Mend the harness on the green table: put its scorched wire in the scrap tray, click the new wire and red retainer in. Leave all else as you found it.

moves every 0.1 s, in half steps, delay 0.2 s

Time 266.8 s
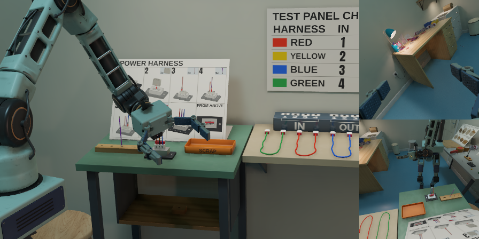C517 R496627600556528422417520448138e421533625

hold
B505500500
B518500500
B534500500
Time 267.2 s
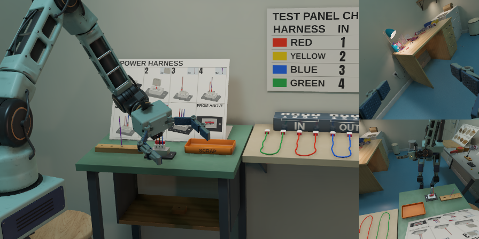C517 R496627600556529422417520448138e421533626

B544500500
B544500500
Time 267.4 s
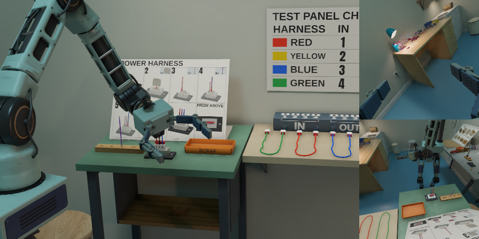C517 R499627606556529422417520448138e424532631

B534500500
B519500500
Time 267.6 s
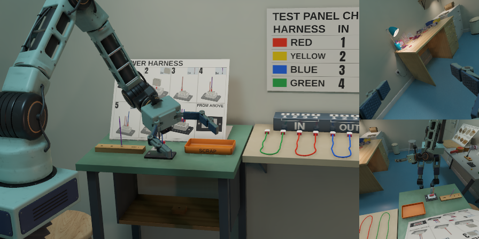C517 R504627615556528422417520448138e429533640

hold
hold
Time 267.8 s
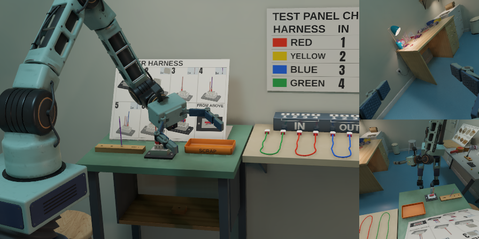C517 R507627620555528422417520448138e432533645

hold
hold
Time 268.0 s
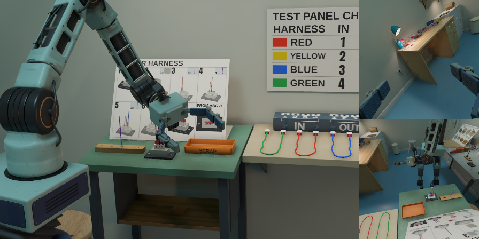C517 R507627619555528422417520448138e432533645

hold
R497500505503500499460
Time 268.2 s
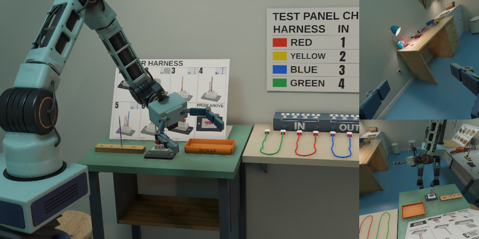C517 R507627619556528422417520448138e431533644

R487498530521500502460
R473494559539500502460
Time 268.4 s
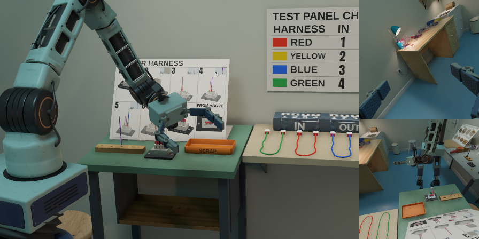C517 R506627619556529422417521448137e431532644

R460490583555500503461
R453490601567500503500
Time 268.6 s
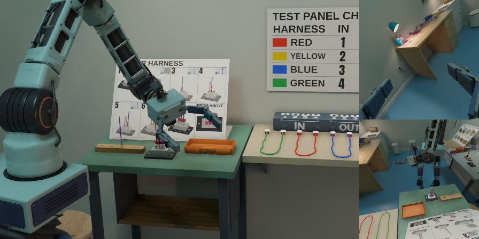C517 R504627626555540427417527452116e429527640

R452490605573500505500
R451490604573500505500
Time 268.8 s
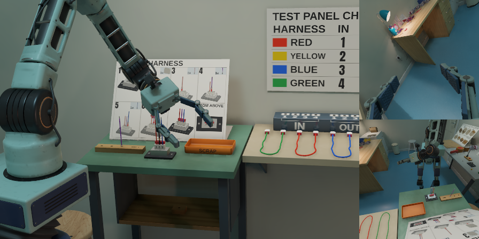C517 R499626636555557439416537459090e425520632

R450492601572500507500
R451494600573500509500
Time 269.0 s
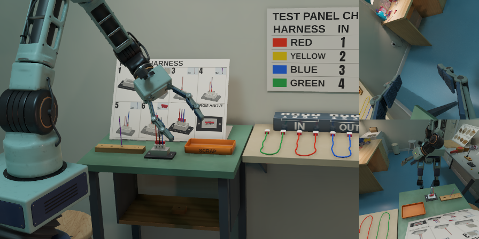C517 R493625648554572457416545471090e422514623

R455496597569506519500
R457496598567510529500
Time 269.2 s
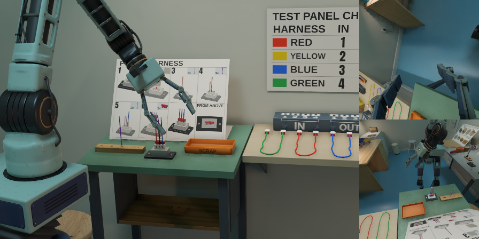C517 R488624659552583478414549484090e419510615

R460496598565510533500
R458496597563510534500
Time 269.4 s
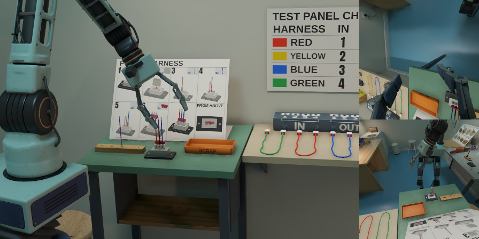C517 R483624669542590497409542498090e419508610

R460498591562510533500
R462500590560510532500
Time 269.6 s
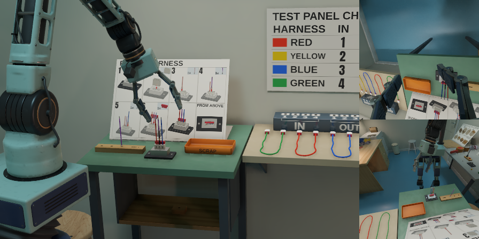C517 R478624680531593517405530511090e420507606

R471502574552508527500
R479504558541508522500
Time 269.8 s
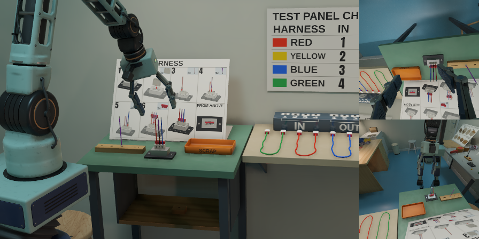C517 R474624690521590537403515520090e422507604

R488502533525506514500
R497502512
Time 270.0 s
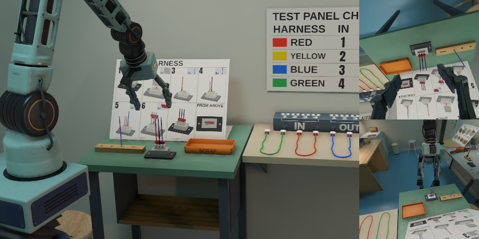C517 R471624696516585550403504525090e426507603

R499502502503498502500
hold
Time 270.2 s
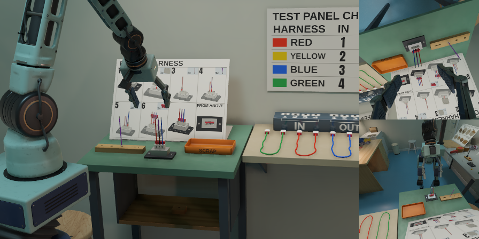C517 R471624698515583553403501526090e428508602

hold
R501520498500500500500
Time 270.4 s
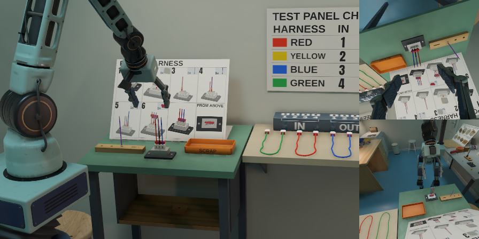C517 R471624698514583554403500525090e429508602

R504542498
R508558510
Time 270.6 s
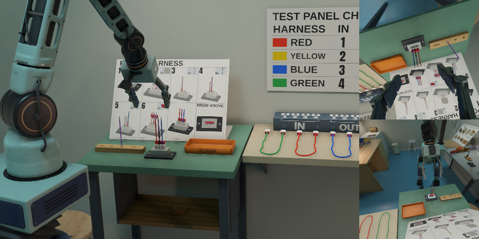C517 R471625698514583554403500525090e431508602

R511566524
R512574537
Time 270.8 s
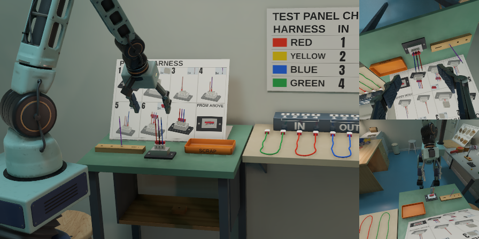C517 R472631698514583554403500525090e436510605

R510578543
R509566537
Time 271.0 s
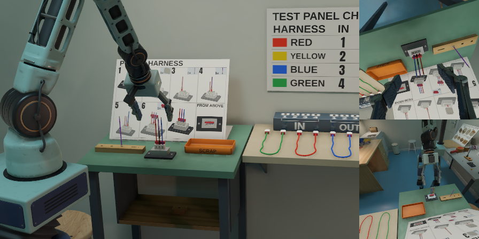C517 R473639702514583554403500525090e443515610

R507550526
R503526514
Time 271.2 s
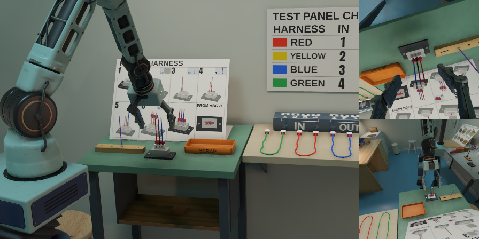C517 R474647707514583554403500525090e448520616

hold
hold
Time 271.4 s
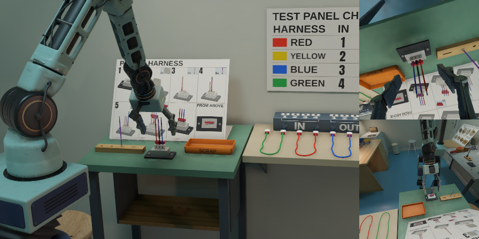C517 R474651708514583554403500525090e450523619

hold
R502510504499500502460
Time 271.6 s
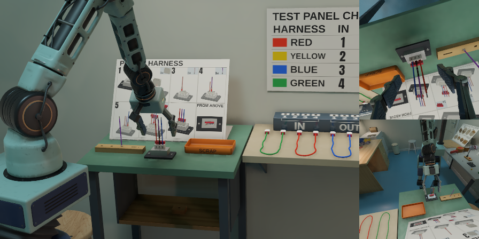C517 R474651708514583554403500525090e450523619

R503520507499500502460
R501524506499500502460
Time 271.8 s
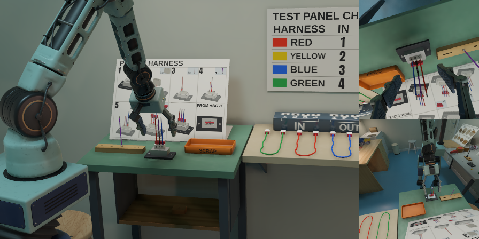C517 R474651709514583554403500525089e451523619

R501520503499498502463
R502514501
